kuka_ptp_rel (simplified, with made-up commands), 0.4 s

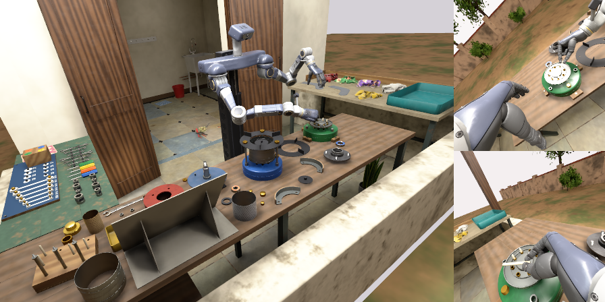R joints 4 60 -71 61 90 -31 24, 546 213 150, -31 75 -58, 90 42 8, 0, tips 15 38 125, 16 55 126, 7 44 67, -10 42 60, -22 41 55. L joints 90 71 -45 111 81 -101 3, 372 412 292, 0 0 -100, -100 9 0, 96, tips 15 12 123, 21 -106 124, 4 -106 125, -13 -107 122, -28 -104 102. Torso joints 570. Base. Camera 1550 -1107 782, -75 46 -47, 56 82 -9

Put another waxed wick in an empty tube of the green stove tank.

R: PTP_REL {A1 -2.70, A2 10.87, A3 -6.32, A4 2.77, A5 -10.50, A6 -3.49, A7 8.94}
R: GRIP(0.1)
L: PTP_REL {A1 -0.06, A2 0.18, A3 0.13, A4 -0.05, A5 0.13, A6 -0.09, A7 0.10}
SET_torso({t1 -1.0})
